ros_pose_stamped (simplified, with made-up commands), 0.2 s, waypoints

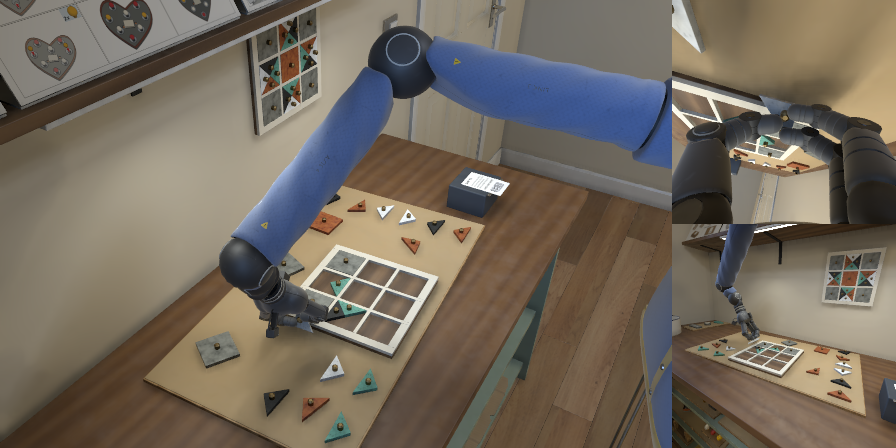R 810 -149 49, -12 -51 -85, 99 0 -14, 0, tips 0 -13 158, 15 13 161, -15 5 157. Base. Camera 444 765 1004, 24 -77 -58, -96 -29 -1
pose: {position: {x: 0.8101, y: -0.1494, z: 0.0494}, orientation: {x: 0.667, y: 0.694, z: -0.233, w: 0.140}}
gripper: {position: 0.0002}
thumb: {thumb_x: 0.0000, thumb_y: -0.0134, thumb_z: 0.1580}
index: {index_x: 0.0152, index_y: 0.0134, index_z: 0.1606}
middle: {middle_x: -0.0152, middle_y: 0.0052, middle_z: 0.1571}
base: {forward: 0.0000, left: 0.0000, turn_left: 0.000}

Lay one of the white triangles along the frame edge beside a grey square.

pose: {position: {x: 0.7992, y: -0.1709, z: 0.0625}, orientation: {x: 0.643, y: 0.727, z: -0.214, w: 0.113}}
thumb: {thumb_x: 0.0000, thumb_y: -0.0116, thumb_z: 0.1568}
index: {index_x: 0.0152, index_y: 0.0073, index_z: 0.1575}
middle: {middle_x: -0.0152, middle_y: 0.0064, middle_z: 0.1582}
